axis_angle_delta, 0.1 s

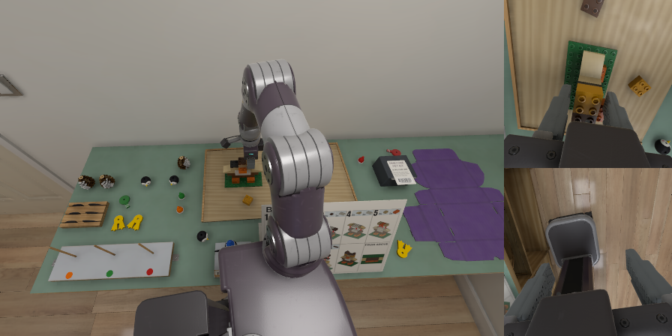R 306 -166 239, 0 0 -100, 0 -100 0, 94. L 27 577 136, 1 1 -100, -11 -99 -1, 44. Base. Head 81 57. Camera -49 72 867, 9 54 -84, 99 -16 0

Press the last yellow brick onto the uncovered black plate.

right position: 0.0 0.0 0.0
left position: 0.0 -0.1 1.0; rotation: -0.05 0.06 -1.00 0.3
base: 0.0 0.0 0.0
head: -0.1 0.0
